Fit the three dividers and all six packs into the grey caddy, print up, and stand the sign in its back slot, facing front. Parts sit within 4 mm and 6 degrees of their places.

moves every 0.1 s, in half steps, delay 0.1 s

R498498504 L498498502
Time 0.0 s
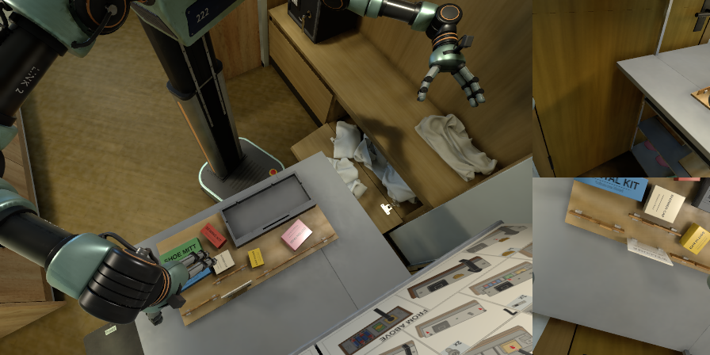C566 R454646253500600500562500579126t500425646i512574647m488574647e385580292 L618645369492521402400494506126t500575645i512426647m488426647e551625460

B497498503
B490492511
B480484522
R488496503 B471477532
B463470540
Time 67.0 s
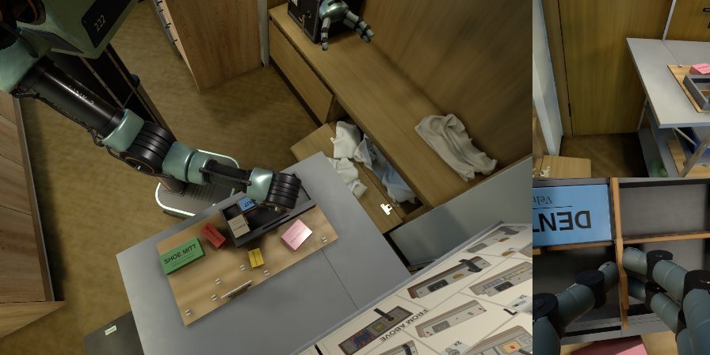C566 R507695316501597525588487545000t500492645i512508646m488507647e430629325 L558645426531521407406494467126t500575645i512426647m488426647e460625484

R498508500
R498508500
R498508500
R498508500
hold
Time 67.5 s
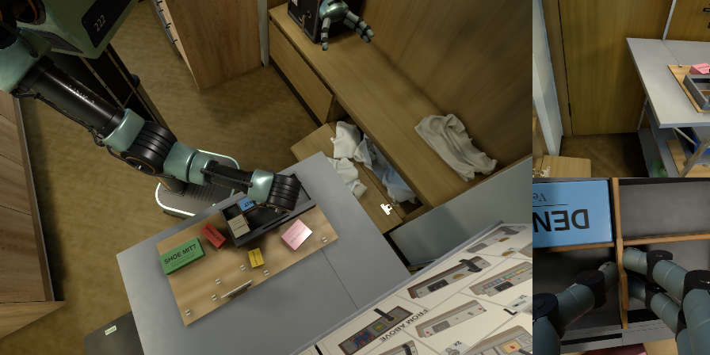C566 R507698316501597525588487545000t500492645i512507646m488507647e431628325 L558645426531521407406494467126t500575645i512426647m488426647e460625484

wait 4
R496498502
hold
hold
Rt500512494i500490496m500489495
Rt500504499i500497499m500496499
Rt500499500i500501500m500501500
Rt500498500i500502500m500502500
Rt500497499i500503499m500503499
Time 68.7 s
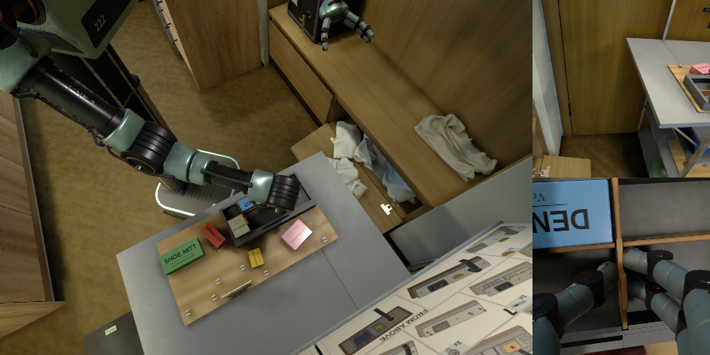C566 R507698316501597525588487545002t500490646i512509647m488509647e430628325 L558645426531521407406494467126t500575645i512426647m488426647e460625484

Rt500496500i500504500m500504500
Rt500495500i500505500m500505500
Rt500497500
hold
hold
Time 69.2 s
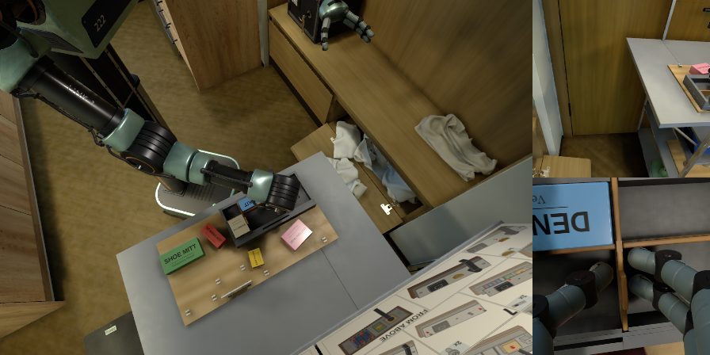C566 R507698317501597525588487545012t500485645i512514646m488514647e430628325 L558645426531521407406494467126t500575645i512426647m488426647e460625484

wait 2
R498488498t500491500i500508500m500509499
R498476498t500483500i500517500m500517499
R498460500t500476500i500524500m500524500
R496448498500504500500t500479500i500521500m500521500
R499456486496518500500m500514500
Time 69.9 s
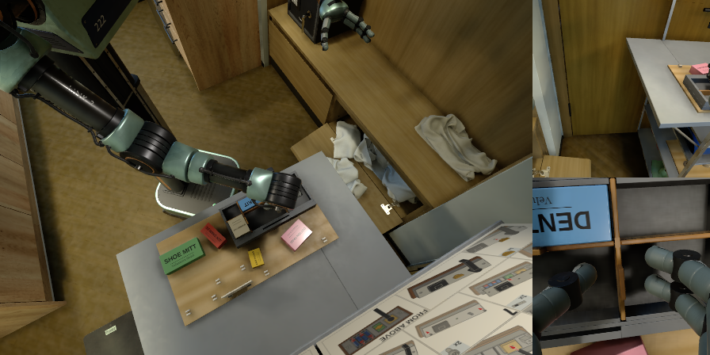C566 R507692316502597525589487545051t500465645i512533647m488533647e429629325 L558645426531521407406494467126t500575645i512426647m488426647e460625484

R502478474494532502500
R507490458492550503500i500503500
R511496449488564505500
R510498445487570507500
R512498445487572507500
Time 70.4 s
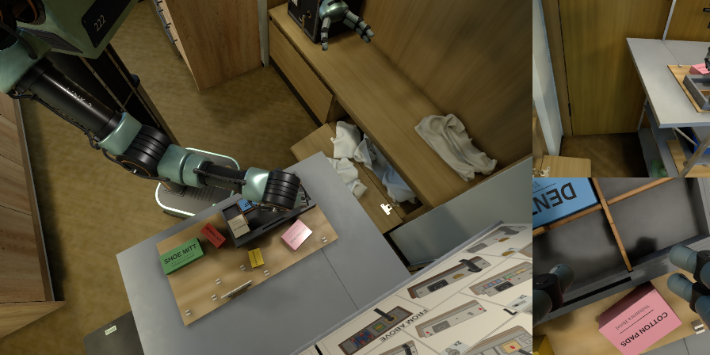C566 R509688306507599514600492504070t500456645i512543647m488543646e429628322 L558645426531521407406494467126t500575645i512426647m488426647e460625483

R512502443487574509500
R512506443489572509500
R512508445491568509500
R509510451493562510500
R506508466497542508500
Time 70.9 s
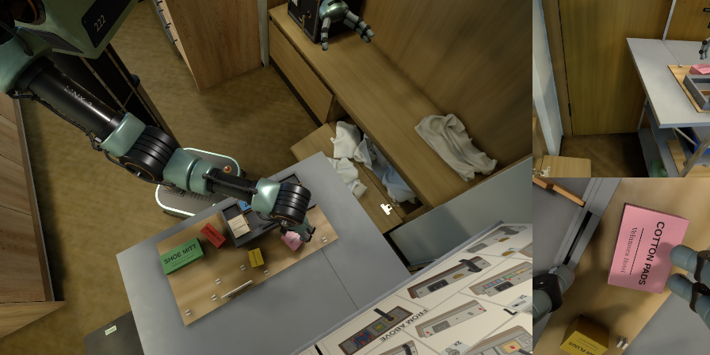C566 R513690290503600501581499441070t500456645i512543647m488543646e438620317 L558645426531521407406494467126t500575645i512426647m488426647e460625483

R501502482498522504500
R499498492498510500500
hold
R496498502500500500500
hold
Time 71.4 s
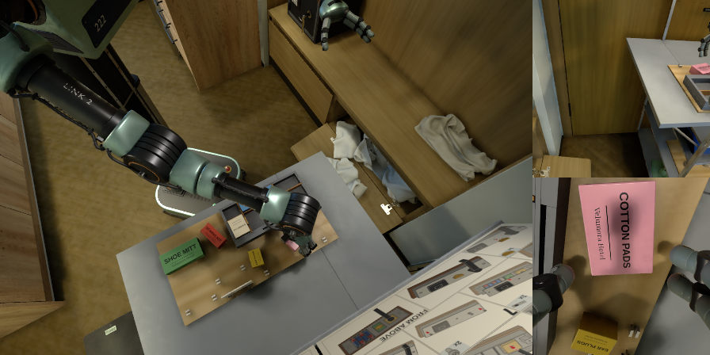C566 R514691287500600500570500429070t500456645i512543647m488543646e440618315 L558645426531521407406494467126t500575645i512426647m488426647e460626484

hold
R498508500
R498518502
R498522502
R498520500
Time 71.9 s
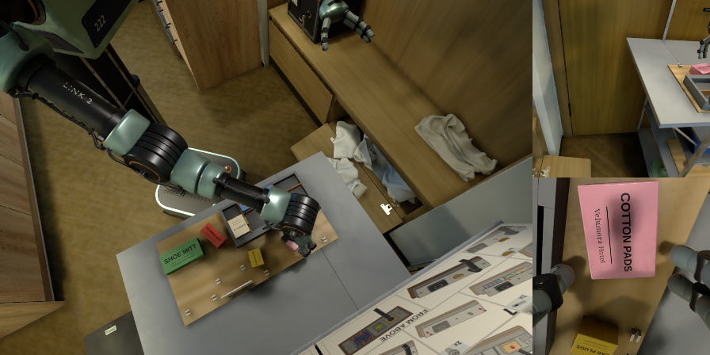C566 R513694287500600500571500429070t500456645i512543647m488543646e441616316 L558645426531521407406494467126t500575645i512426647m488426647e460625484

R498518500
R496514502
R498508502
R496506502
R498502500
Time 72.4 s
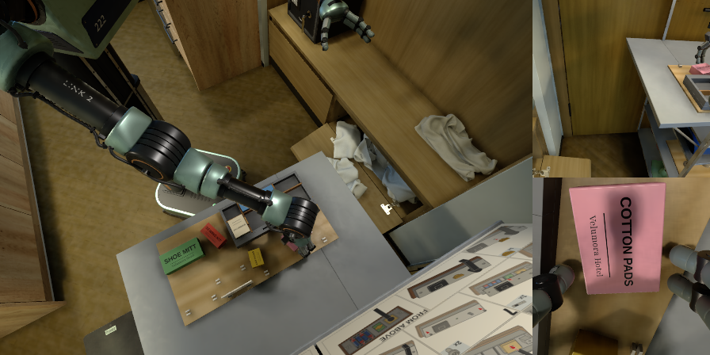C566 R514698287500600500571500429070t500456645i512543647m488543646e443614315 L558645426531521407406494467126t500575645i512426647m488426647e460626484

hold
hold
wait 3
R494496502
hold
hold
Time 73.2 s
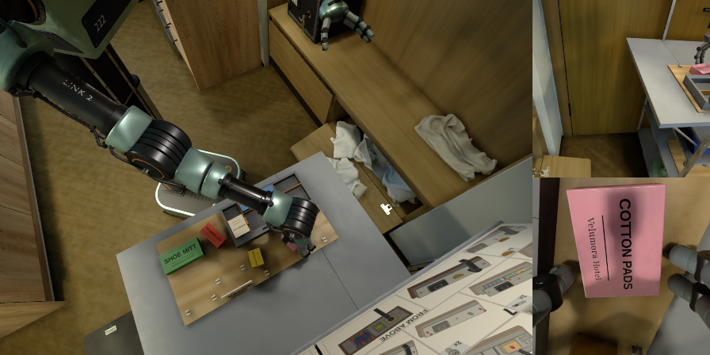C566 R514699287500600500571500429070t500456645i512543647m488543646e443615315 L558645426531521407406494467126t500575645i512426647m488426647e460626484

hold
Rt500505500i500495500m500495500
hold
Rt500505500i500495500m500495500
Rt500505500i500495500m500495500
Rt500505500i500495500m500495500
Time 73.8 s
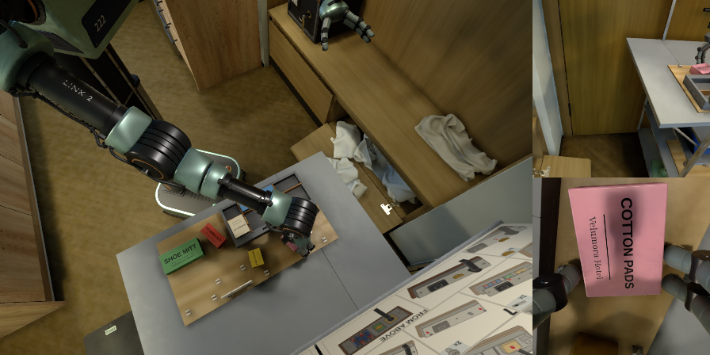C566 R514699287500600500571500429059t500462645i512537647m488537646e443615315 L558645426531521407406494467126t500575645i512426647m488426647e460625484

Rt500505500i500495500m500495500
Rt500501500i500499500m500500501
Rt500505499i500496499m500497499
Rt500510498i500493499m500492499
Rt500514497i500490498m500489498
hold
Rt500514497i500489498m500489498
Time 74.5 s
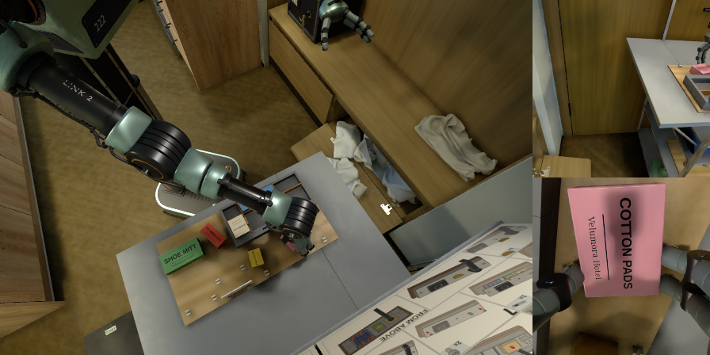C566 R514699287500600500571500429053t500465645i512535646m488535646e443615315 L558645426531521407406494467126t500575645i512426647m488426647e460626484

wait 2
R496488500
R496476502
R497456512500504498500
R496436526498508498500
R495428548496514498500
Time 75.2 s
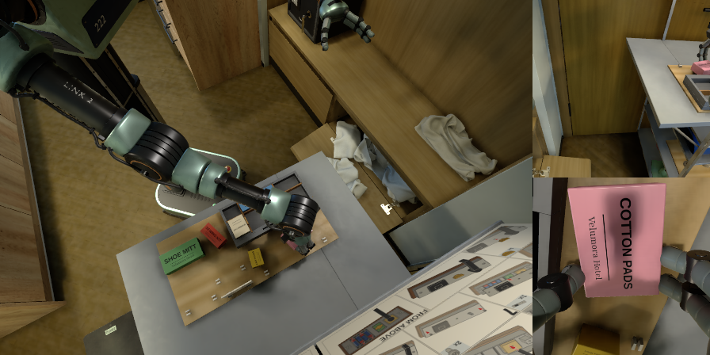C566 R514692289501600500569499428052t500465645i512534646m488534646e438620317 L558645426531521407406494467126t500575645i512426647m488426647e460626484

R495432570496518498500
R495452582496522498500
R496476586494524498500
R497506580494522498500
R497524572496520498500
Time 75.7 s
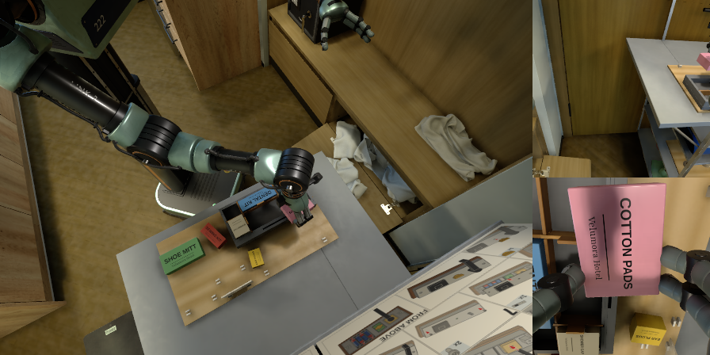C566 R513680308503600495554494416052t500465645i512534646m488534646e434628333 L558645426531521407406494467126t500575645i512426647m488426647e460625484

R497524550498514498500
R496516526498506498500
R497508508
hold
hold
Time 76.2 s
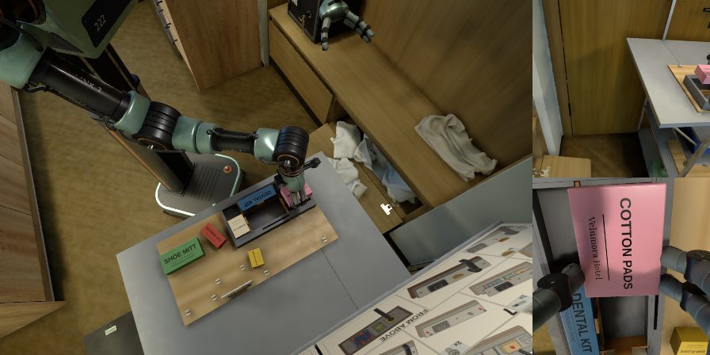C566 R513685318504600492547491412052t500465645i512534646m488534646e432629339 L558645426531521407406494467126t500575645i512426647m488426647e460625483

hold
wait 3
R498500498
hold
hold
hold
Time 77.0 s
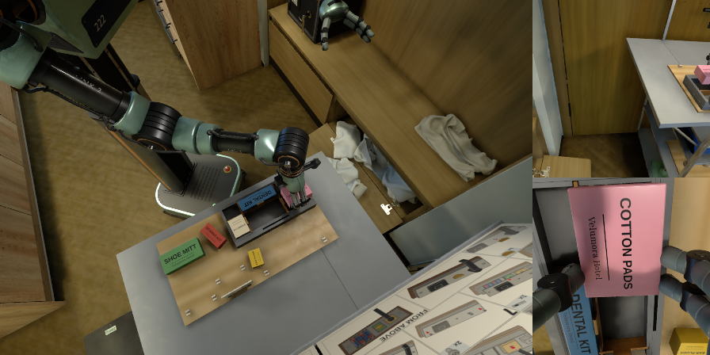C566 R513685318504600492547492412052t500465645i512534646m488534646e433629339 L558645426531521407406494467126t500575645i512426647m488426647e460625483

R498500498
R498504498
R498510498
R496512500
R496512498
R494512498
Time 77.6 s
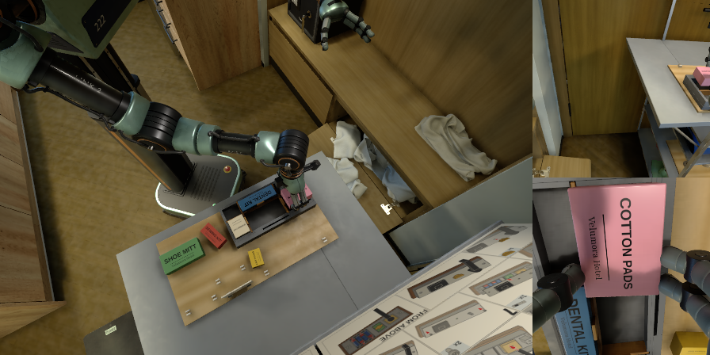C566 R513687317504600492547491412052t500465645i512534646m488534646e433629339 L558645426531521407406494467126t500575645i512426647m488426647e460625483

R494510498
R494508500
R496504502
R496502502502500500500
R498504500510500505500
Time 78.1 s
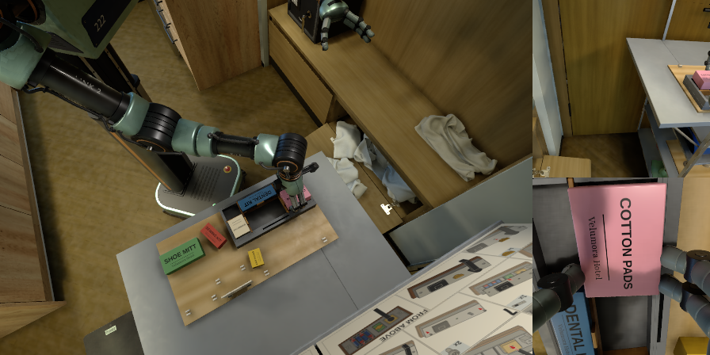C566 R512690318504600493547492412052t500465645i512534646m488534646e432629339 L558645426531521407406494467126t500575645i512426647m488426647e460625484

R500506494516500507500
R500510494512500505500
R498514496
R498512498
R498508500
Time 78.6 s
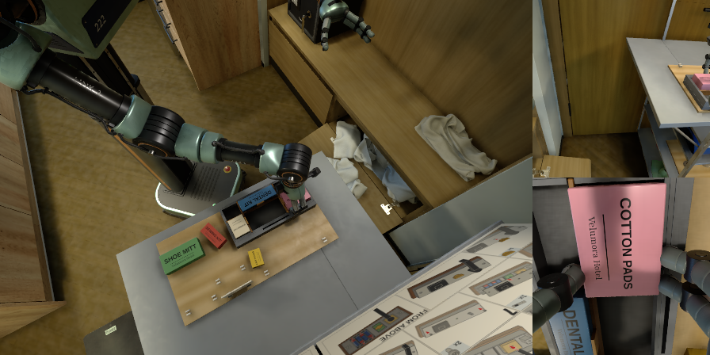C566 R513693317500600501547501412052t500465645i512534646m488534646e435627334 L558645426531521407406494467126t500575645i512426647m488426647e460625483

hold
hold
hold
Rt500510499i500492499m500492499
Rt500503500i500497500m500497500
Rt500499500i500501500m500501500
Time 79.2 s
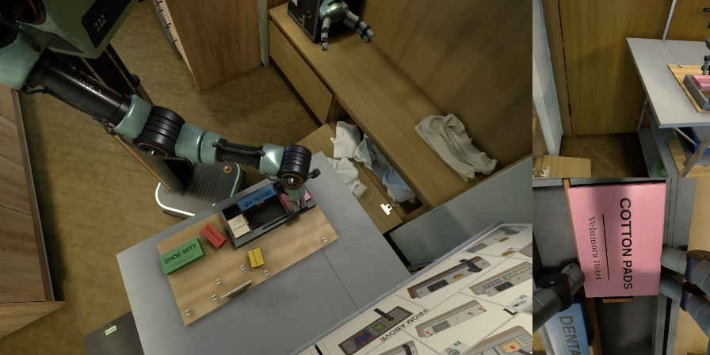C566 R513694317500600501547500412053t500465645i512535646m488534646e435627334 L558645426531521407406494467126t500575645i512426647m488426647e460625484

Rt500498500i500502500m500502500
Rt500497500i500503500m500503500
Rt500497500i500504500m500504500
Rt500496500m500504500
hold
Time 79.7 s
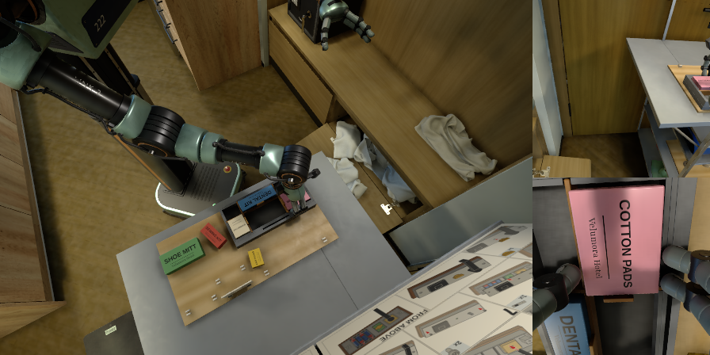C566 R513694317500600501547500412062t500460645i512539646m488539646e435627334 L558645426531521407406494467126t500575645i512426647m488426647e460625484

hold
Ri500501500
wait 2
R498492500t500505500i500495500m500495500
R496482498500498500500
R491472489500490500500t500505500i500495500m500495500
R483466477500480500500t500505500i500495500m500495500
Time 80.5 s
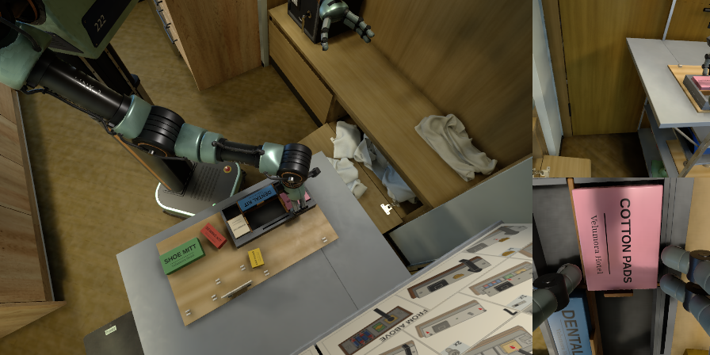C566 R513692317500600501549500413057t500462645i512536646m488536646e435627334 L558645426531521407406494467126t500575645i512426647m488426647e460625484

R473472456500462500500t500502500i500498500m500498500
R462486439500446500500t500507499i500495499m500495499
R453496427500436500500t500502500i500498500m500498500
R453498425500432500500t500507499i500495499m500495499
R453500425500430500500t500499501i500501501m500500501
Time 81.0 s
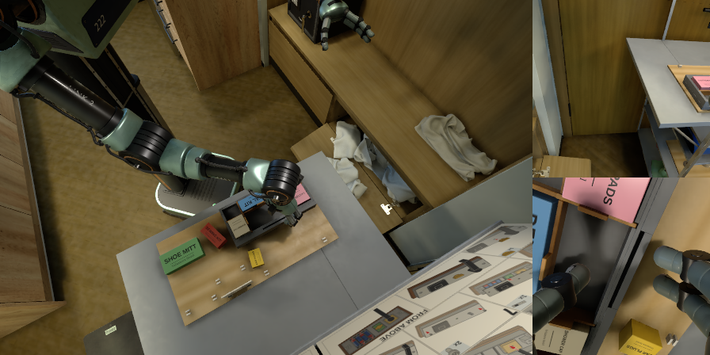C566 R503687300500600500585500448045t500469645i512531646m488531646e426631324 L558645426531521407406494467126t500575645i512426647m488426647e460625484

R451500425500430500500
R451504425500430500500
R453506425500430500500m500501500
R456508431500436500500
R458510435500442500500
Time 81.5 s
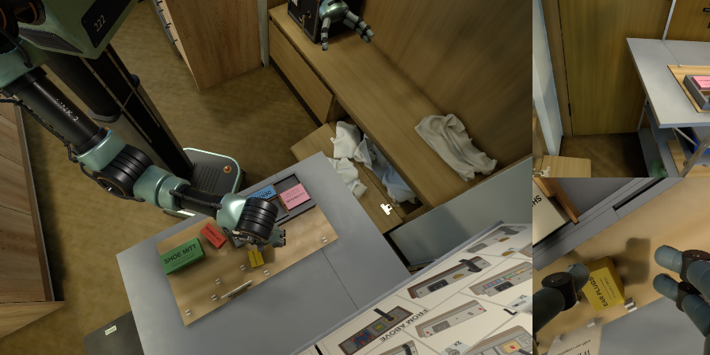C566 R491689282500600500600500504047t500468646i512532647m488532647e418631312 L558645426531521407406494467126t500575645i512426647m488426647e460625483

R471510456500458500500
R485504479500478500500
R494500494498492500500
R496498500498498500500
hold
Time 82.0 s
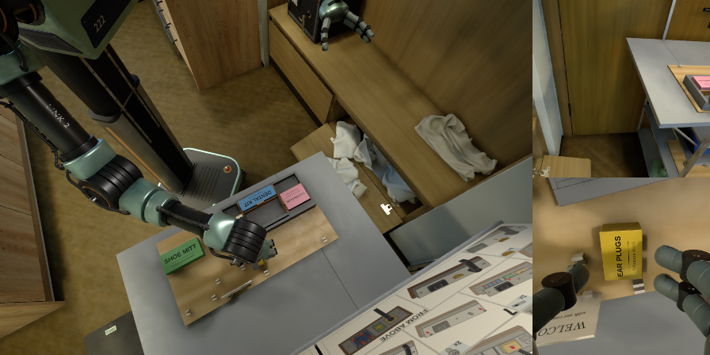C566 R486691274500600500595500531048t500467646i512532647m488532647e413629305 L558645426531521407406494467126t500575645i512426647m488426647e460625483

hold
R498508500
R500520500
R500522500
R500520500
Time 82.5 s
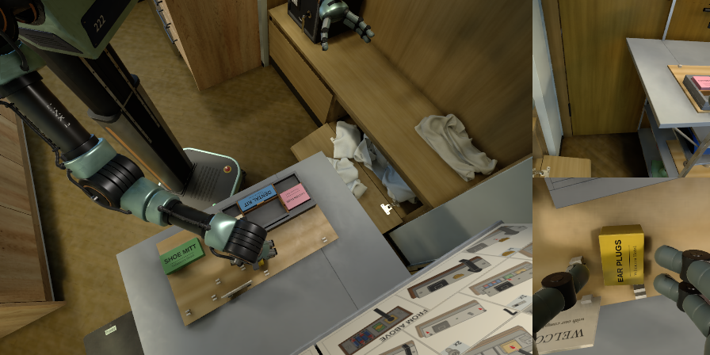C566 R486694274500600500595500531048t500467646i512532647m488532647e413630306 L558645426531521407406494467126t500575645i512426647m488426647e460625483

R498518502
R498514502
R496512500
R498506500
R498502500
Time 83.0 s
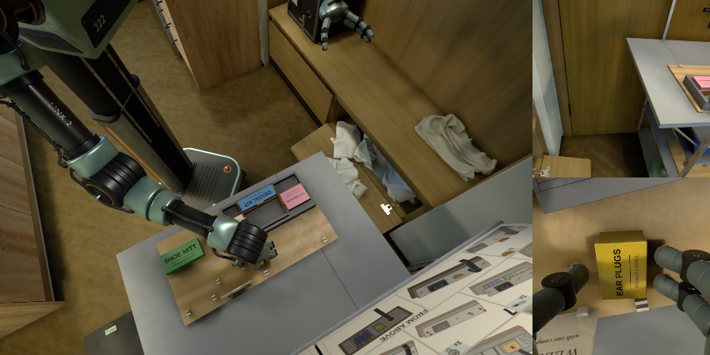C566 R486698274500600500595500531048t500467646i512532647m488532647e414630307 L558645426531521407406494467126t500575645i512426647m488426647e460625483

hold
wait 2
Rt500506500i500494500m500495500
hold
Rt500506500i500494500m500495500
Rt500506500i500494500m500495500
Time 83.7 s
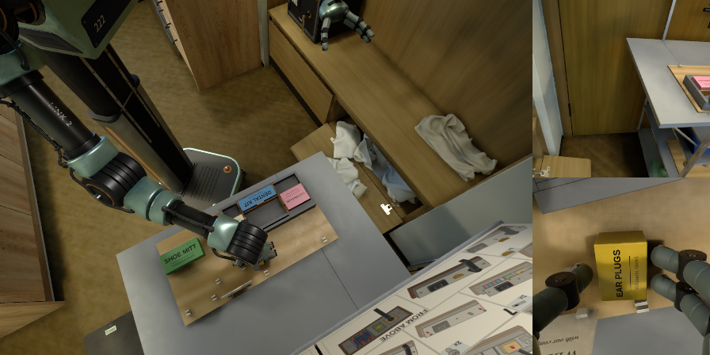C566 R486698274500600500595500531040t500472646i512528647m488529647e414630307 L558645426531521407406494467126t500575645i512426647m488426647e460625483

Rt500506500i500494500m500495500
Rt500501500i500499500m500495500
Rt500504498i500497498m500498499
Rt500510496i500493497m500494498
Rt500515495i500489497m500491497
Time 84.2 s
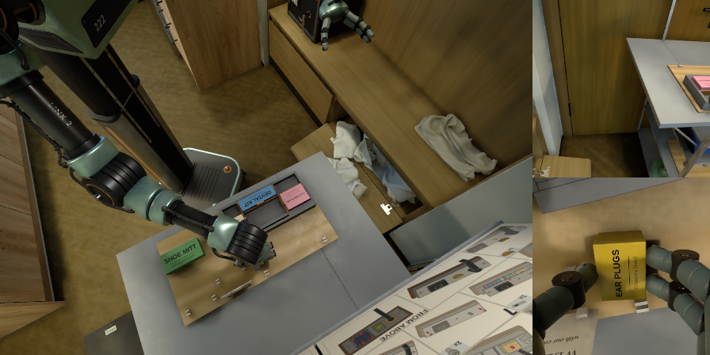C566 R486698274500600500595500531033t500475646i512525647m488525647e414630307 L558645426531521407406494467126t500575645i512426647m488426647e460625483

Rm500490497
Ri500489497
hold
hold
hold
R498488500
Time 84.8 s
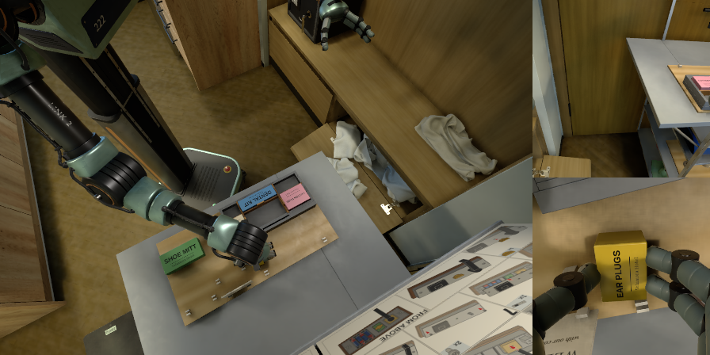C566 R486698274500600500595500531030t500477645i512524646m488525646e414630307 L558645426531521407406494467126t500575645i512426647m488426647e460625483

R498476502
R493456508500490500500
R489436517498478502500
R482434531496458502500
R475446542496440502500
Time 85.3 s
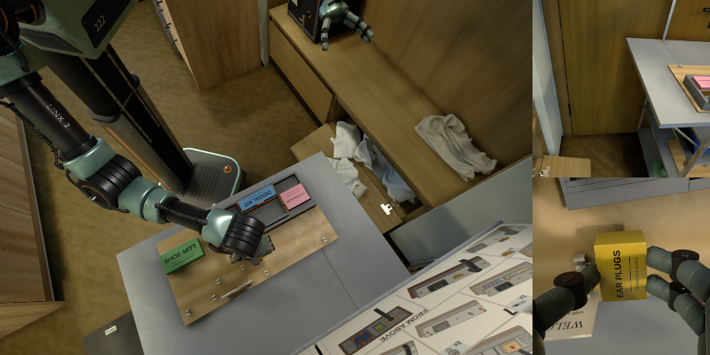C566 R485686277500600498588501547030t500477645i512524646m488525646e410631307 L558645426531521407406494467126t500575645i512426647m488426647e460625483

R471468548496432502500
R469486550494430502500
R469496552494428500500
R471500550494428500500
R469500550494426498500
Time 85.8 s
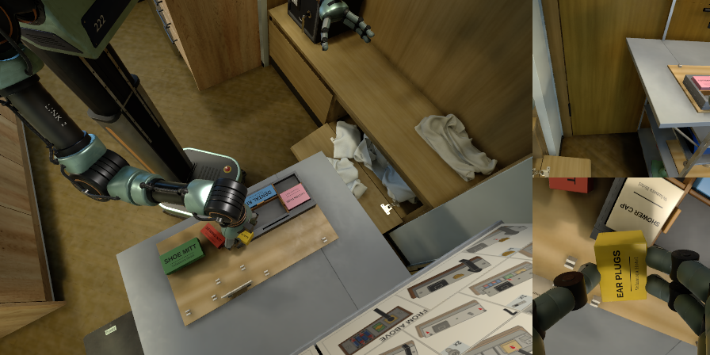C566 R478682289502600493547505588030t500477645i512524646m488525646e401636313 L558645426531521407406494467126t500575645i512426647m488426647e460625483

R469500548494428498500
R469504550496428498500
R469506550496428496500
R471510546496434496500
R473512542498438496500
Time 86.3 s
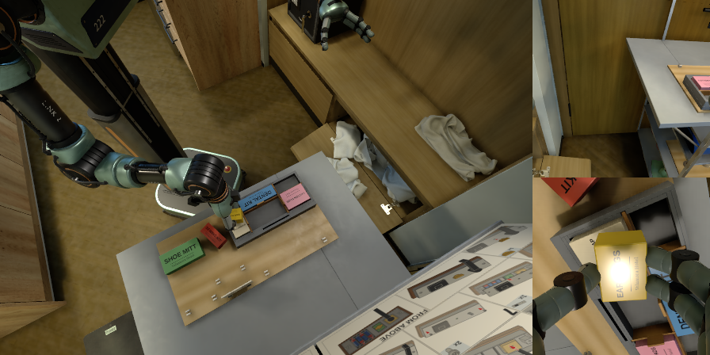C566 R470683303511599492481510598030t500477645i512524646m488525646e389640323 L558645426531521407406494467126t500575645i512426647m488426647e460625483

R482508527500458496500
R489504515500476498500
R496502506
R498500500500498500500
hold
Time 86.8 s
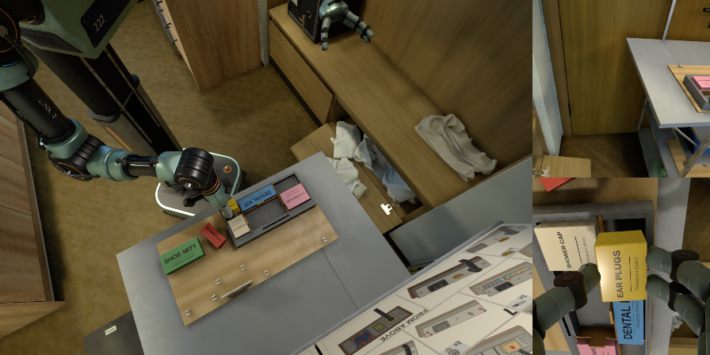C566 R467685308514599495455511589030t500477645i512524646m488525646e382641328 L558645426531521407406494467126t500575645i512426647m488426647e460625483

hold
R496506500
R494514500500502498500
R496516500
R498514498
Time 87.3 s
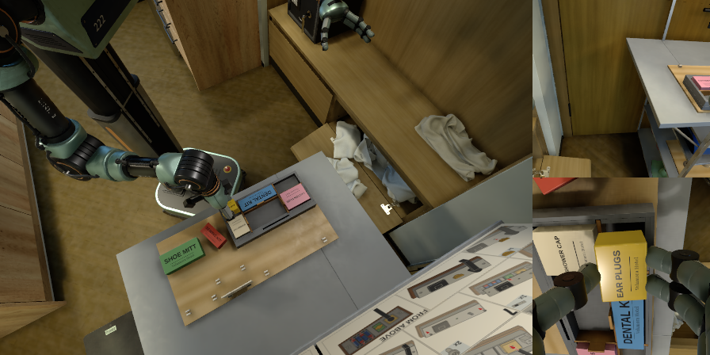C566 R467688308515599495456511589030t500477645i512524646m488525646e381641328 L558645426531521407406494467126t500575645i512426647m488426647e460625483

R498510500
R496508500
R494504502
R494502502502500502500
R500506498505498514500
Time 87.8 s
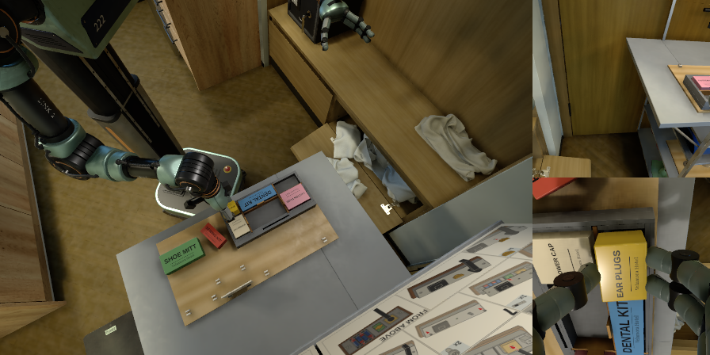C566 R466690308514599495456510589030t500477645i512524646m488525646e380641328 L558645426531521407406494467126t500575645i512426647m488426647e460625483

R508510495510498527500
R508508497509500523500
R504506498
hold
hold
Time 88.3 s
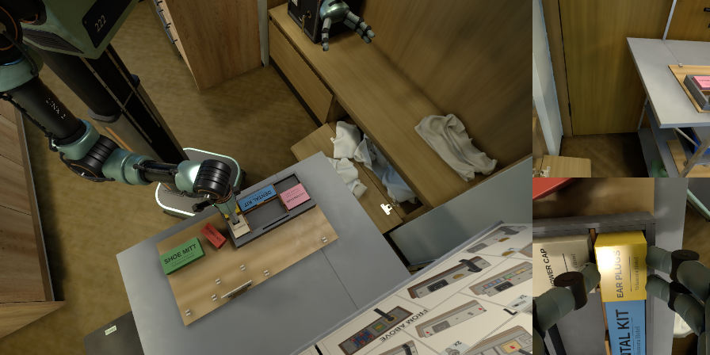C566 R468692308500600501455500589030t500477645i512524646m488524646e390641327 L558645426531521407406494467126t500575645i512426647m488426647e460625483

hold
hold
hold
hold
hold
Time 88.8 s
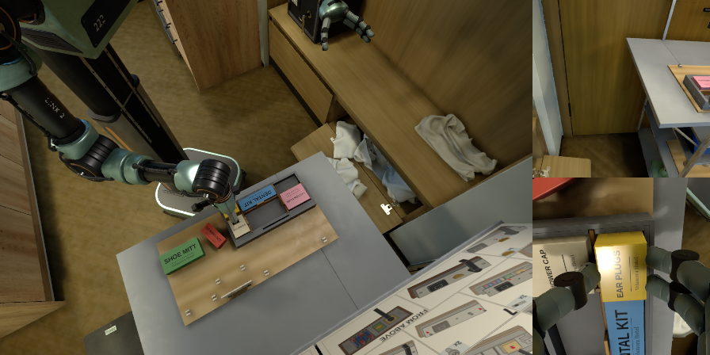C566 R467692308501600500455500589030t500477645i512524646m488524646e390641327 L558645426531521407406494467126t500575645i512426647m488426647e460625483

R498500500
R498500500
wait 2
Rt500510497i500492498m500492498
Rt500503499i500497499m500497499
Rt500499500i500501500m500501500
Rt500498500i500502500m500502500
Rt500497500i500503500m500503500
Rt500496500i500504500m500504500
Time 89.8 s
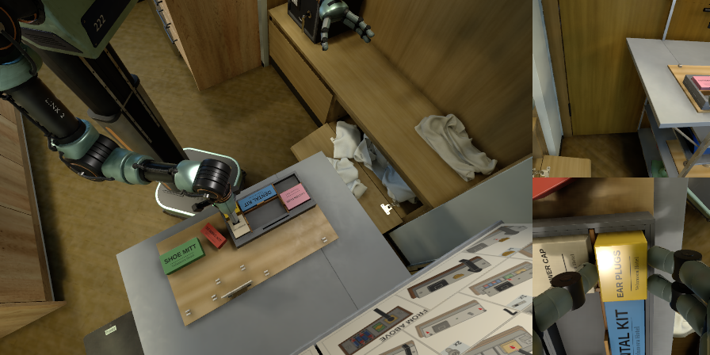C566 R468692308501600500455500589035t500475645i512526647m488527646e390641327 L558645426531521407406494467126t500575645i512426647m488426647e460625483

Rt500496500
Ri500501500m500501500
Rt500497500
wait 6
R496498500t500501501
hold
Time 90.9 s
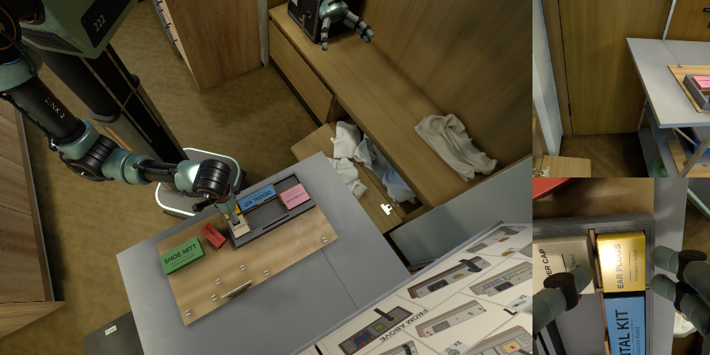C566 R467692308501600500455500589042t500470645i512529647m488529646e390641327 L558645426531521407406494467126t500575645i512426647m488426647e460625483

Rt500501500
hold
Rt500496500i500503500m500503500
R498494500t500486500i500512500m500511500
R498488498500498500500t500474499i500520500m500520500
R493482491498494502500t500478499i500520500m500520500
R485478481498490504500t500488500
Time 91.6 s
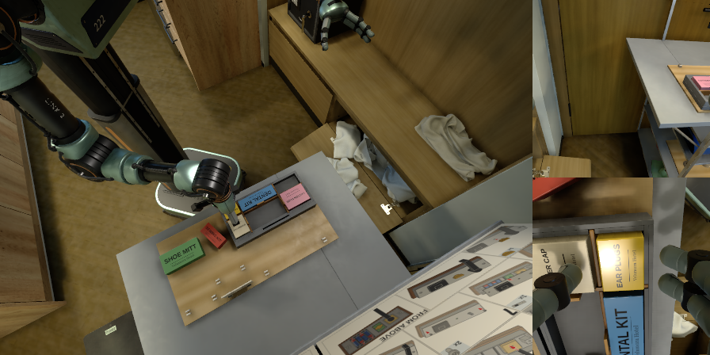C566 R467690308500600500454500589074t500452646i512543647m488543647e390641326 L558645426531521407406494467126t500575645i512426647m488426647e460625483

R468486462495478508500t500497500
R456496445491466511500
R448506438489462513500
R452512441489464513500
R467512460493474510500
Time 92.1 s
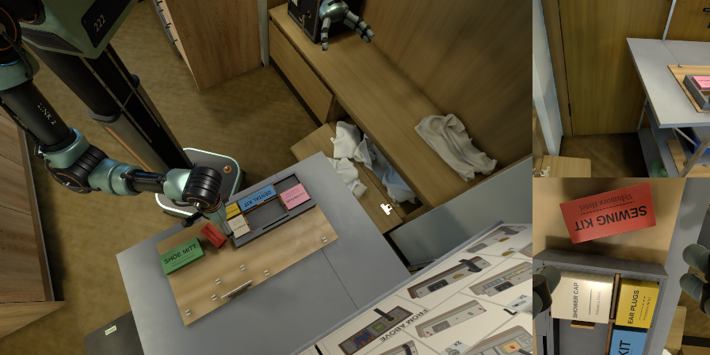C566 R457689295492599492432501574090t500446645i512552647m488552647e383638316 L558645426531521407406494467126t500575645i512426647m488426647e460625483

R481508481496486504500
R492504493
hold
hold
R498498500
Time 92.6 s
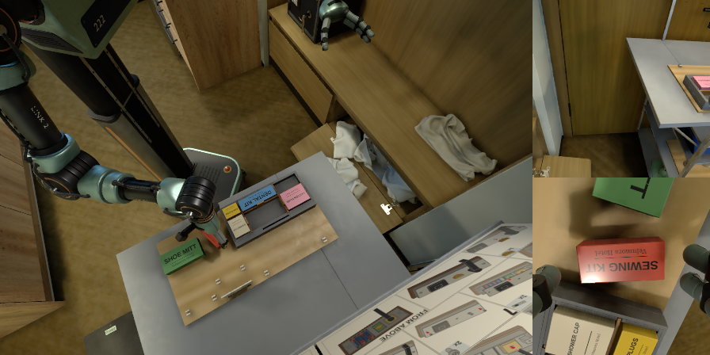C566 R454691291490599488426500567090t500446645i512552647m488552647e382637314 L558645426531521407406494467126t500575645i512426647m488426647e460625483

R498500500
R498508500
R500518502500502502500
R500524502
R500522500
R498518500
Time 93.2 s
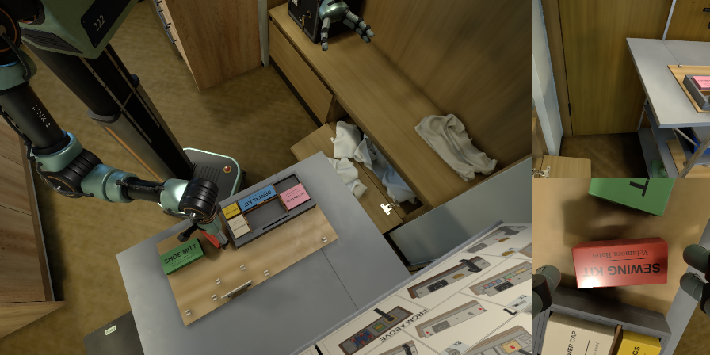C566 R454695291489599489426499568090t500446645i512552647m488553647e383638316 L558645426531521407406494467126t500575645i512426647m488426647e460625483

R498516500
R498512500
R498506500
hold
R498500500
